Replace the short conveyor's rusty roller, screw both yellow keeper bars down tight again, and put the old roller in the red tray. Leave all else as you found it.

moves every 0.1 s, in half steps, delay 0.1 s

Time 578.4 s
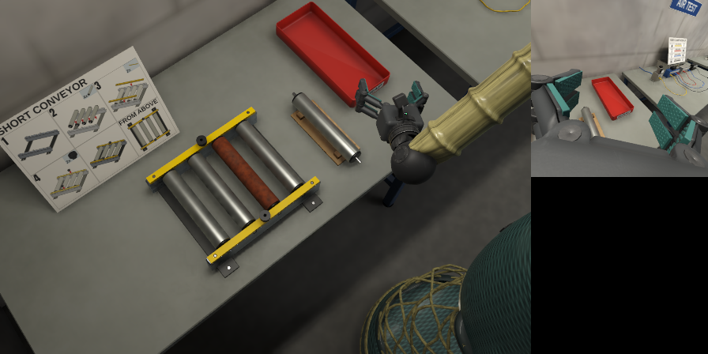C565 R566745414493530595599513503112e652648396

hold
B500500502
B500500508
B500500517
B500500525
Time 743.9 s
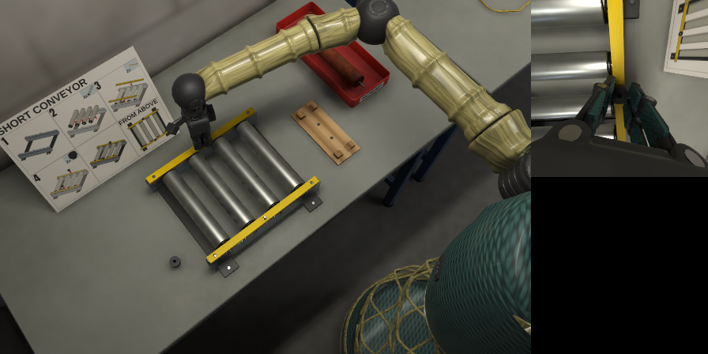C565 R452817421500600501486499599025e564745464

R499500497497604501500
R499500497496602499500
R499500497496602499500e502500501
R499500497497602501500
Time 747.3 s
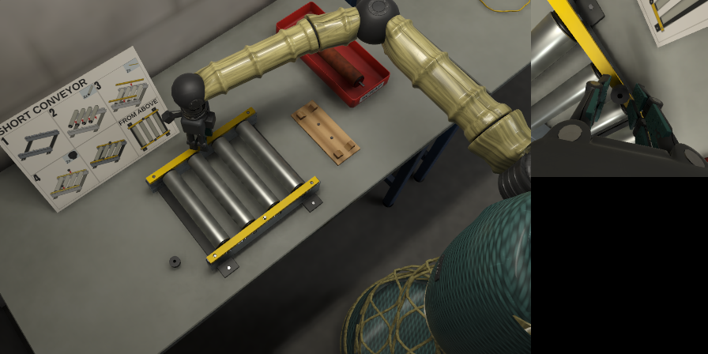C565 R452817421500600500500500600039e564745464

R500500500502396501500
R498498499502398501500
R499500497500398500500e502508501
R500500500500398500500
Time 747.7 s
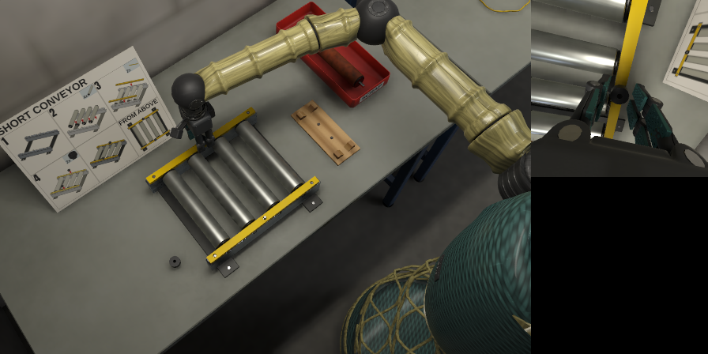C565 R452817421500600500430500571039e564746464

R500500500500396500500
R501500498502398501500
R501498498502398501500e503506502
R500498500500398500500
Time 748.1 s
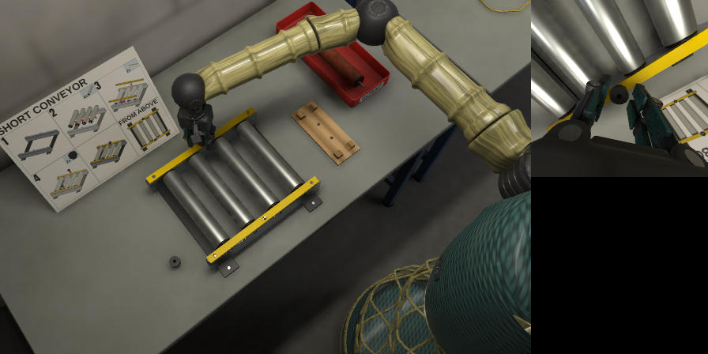C565 R452817421500600500400500501039e564747464

R500500500500398500500
R500500500500396500500
R501500498502396501500e503508502
R499500497502398501500
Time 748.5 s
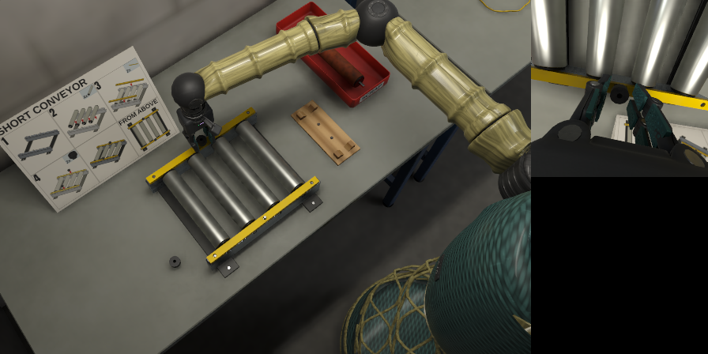C565 R452817421500600500428500430039e564748464

R501500498500398500500
R498498499500418500461
R500498500500492500500
R501498498500566500500e502500501
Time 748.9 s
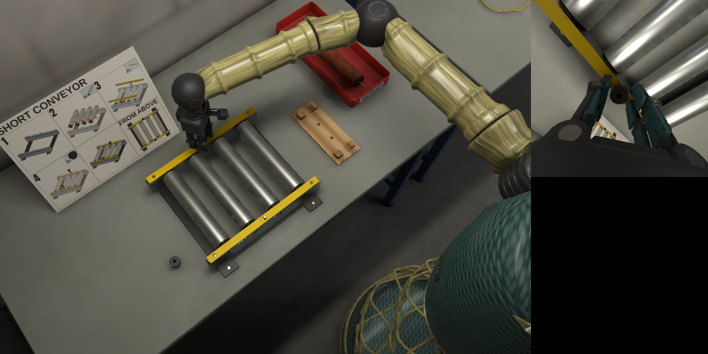C565 R452817421500600500468500405025e564748464

R501498498500598500500
R499498497500602500500
R499498497498604499500e500504500
R499498497498604499500
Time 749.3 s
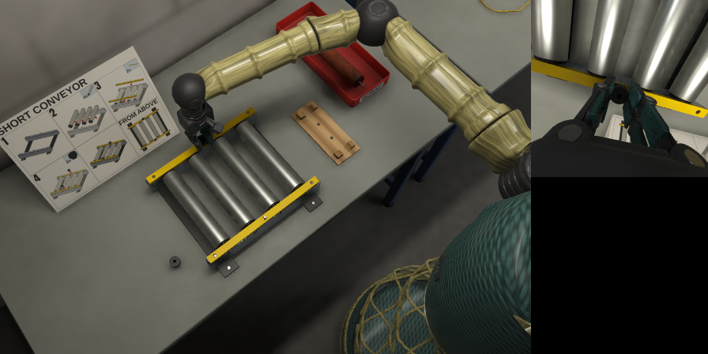C565 R452817421500600500412500453025e564748464

R501498498498604499500
R499498497498602499500
R499498497498602499500e498500499
R499498497498604499500
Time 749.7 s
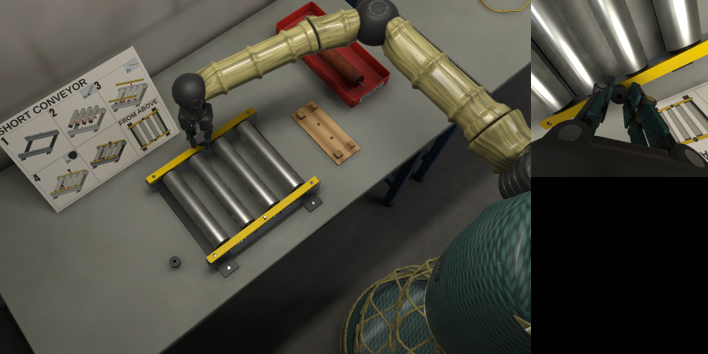C565 R452817421500600500404500529025e564747464

R499498497498604499500
R499498497498602499500
R499498497498602499500e498500499
R499498497498602499500
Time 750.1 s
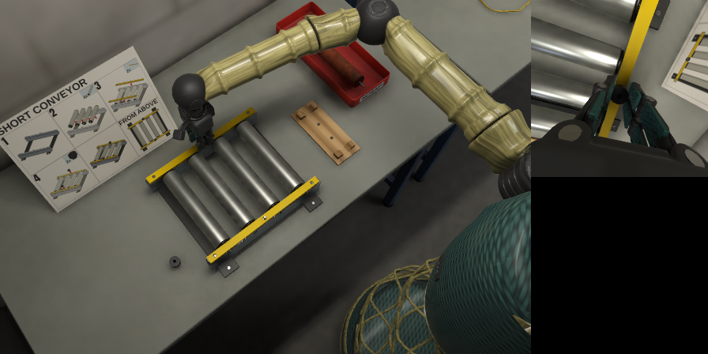C565 R452817421500600501452499588025e564746464

R499498497497602501500
R499498497497602501500e502498501
R499498497497604501500
R499498497497602501500
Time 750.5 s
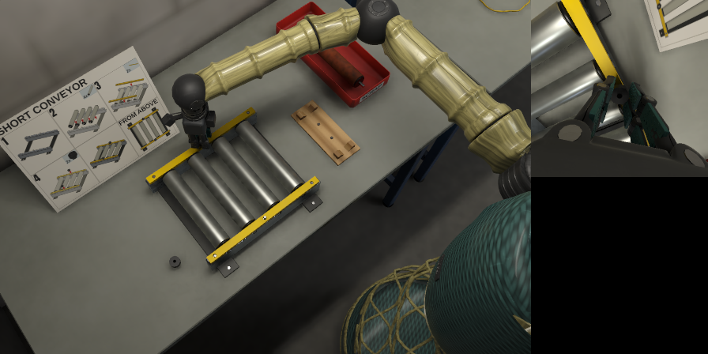C565 R452817421500600501528499596025e564745464

R499498497497604501500e500498500
R499498497497604501500
R499498497497602501500
R499498497497602501500e502500501
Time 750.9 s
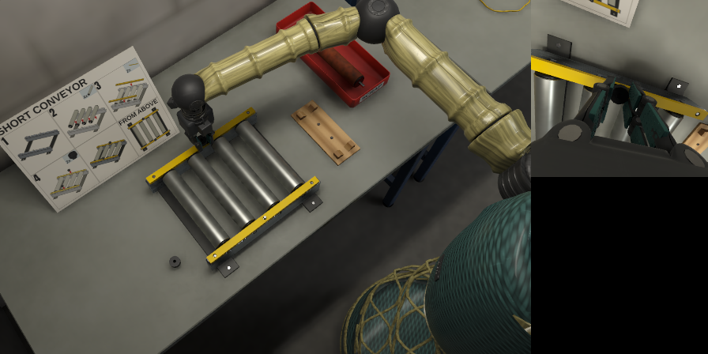C565 R452817421500600501587499548025e564743463

R499498497497602501500
R499498497497602501500
R499498497497602501500e502498501
R499498497497604501500
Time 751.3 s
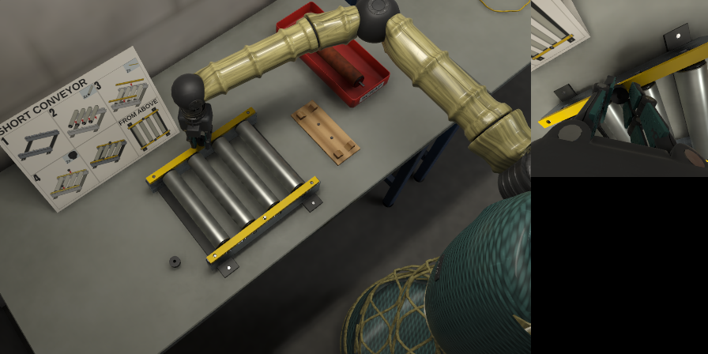C565 R452817421500600500596500473025e564743463

R499498497497602501500
R499498497499580502500
R499498497500538500500e502502501
hold
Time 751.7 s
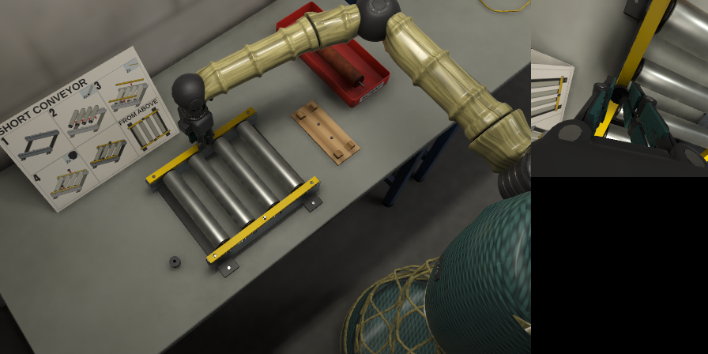C565 R452817421500600500568500427025e564742463

hold
R499498497500500500500
hold
hold
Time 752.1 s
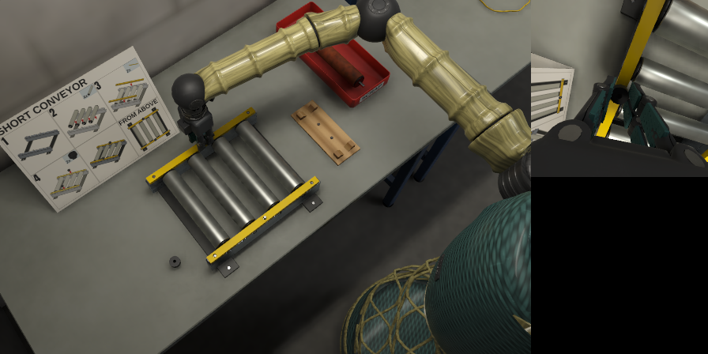C565 R452817421500600500567500426025e564742463

R501500498500500500500
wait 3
R499498497500458500514
R499498497500418500500
R500498500500404500500
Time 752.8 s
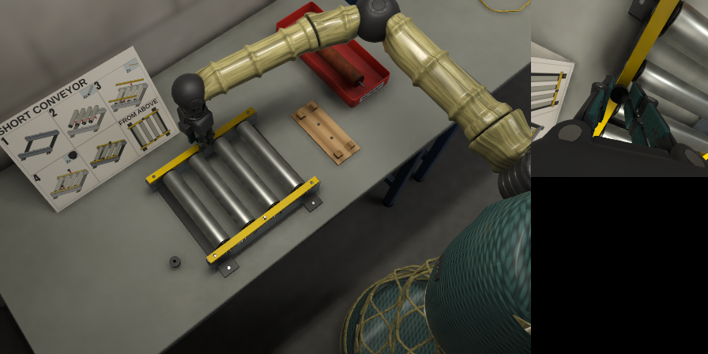C565 R452817421500600500586500449039e564742463

R500500500502400501500e505508503
R500500500501398503500
R500500500500396500500
R501500498500398500500
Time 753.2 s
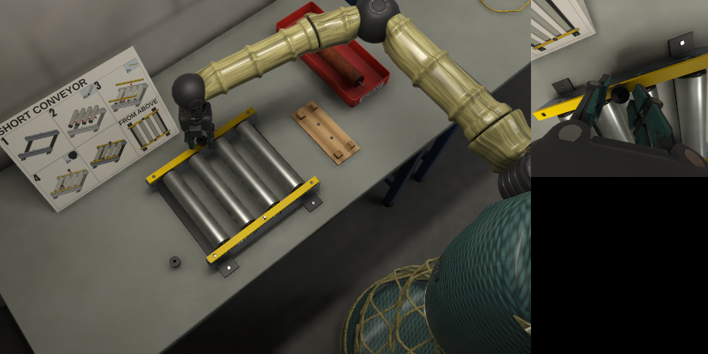C565 R452817421500600500597500522039e564743463

R501500498502396501500e503508502
R500500500502398501500
R500500500500398500500
R499498497500398500500
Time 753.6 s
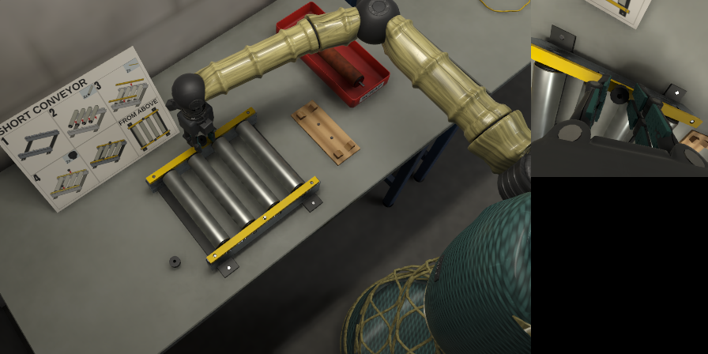C565 R452817421500600500554500584039e564744463

R501500498502396501500e499512502
R501500498502396501500
R500500500502398501500
R500500500500398500500
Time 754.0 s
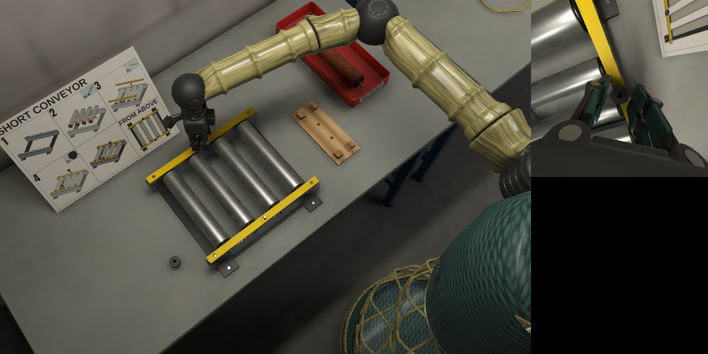C565 R452817421500600500479500598039e564746464

R498498499500396500500
R499498497502398501500e500506500
R501500498502398501500
R500500500500398500500
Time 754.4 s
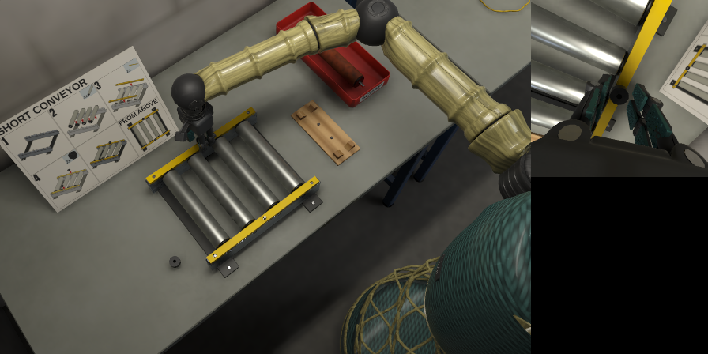C565 R452817421500600500416500555039e564747464

R500498500500396500500
R501500498500398500500e502506501
R501500498500398500500
R500500500502398501500
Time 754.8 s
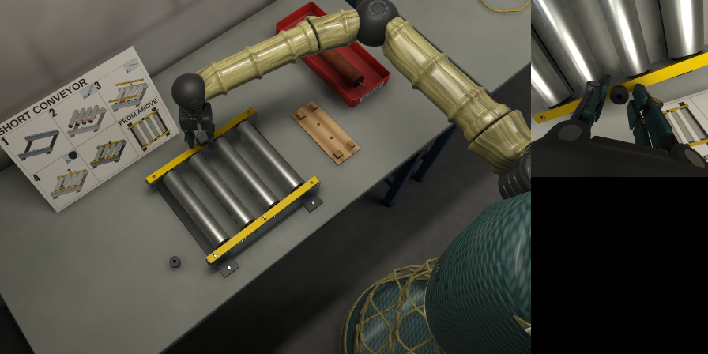C565 R452817421500600500402500480039e564747464

R500498500502398501500e503508502
R501498498500398500500
R500500500500396500500
R498500499502398501500
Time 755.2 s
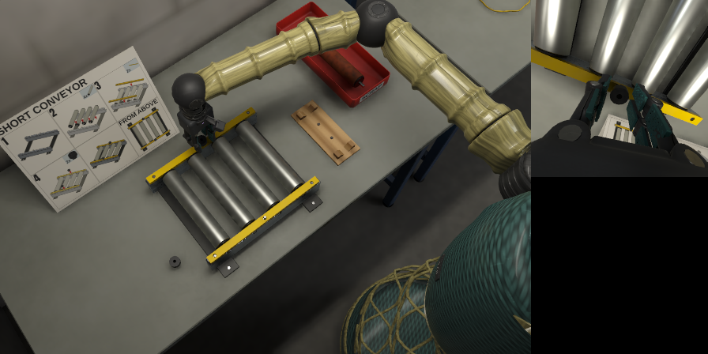C565 R452817421500600500445500417039e564748464

R499498497502424501461
R501498498500500500500
R500498500500570500500e502506501
R499500497498600499500
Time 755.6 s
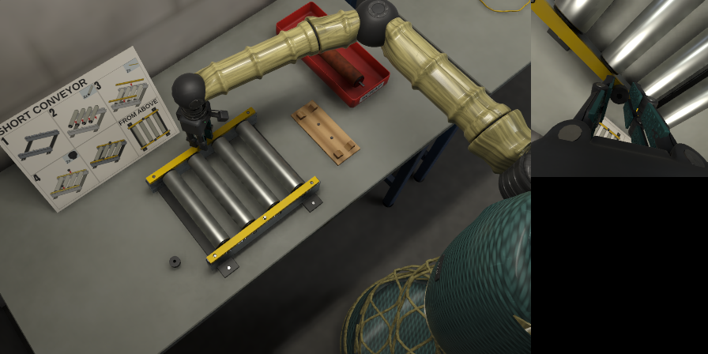C565 R452817421500600500451500413027e564748464

R499500497498604499500
R499500497500604500500
R499500497500604500500
R499500497498602499500e500502500
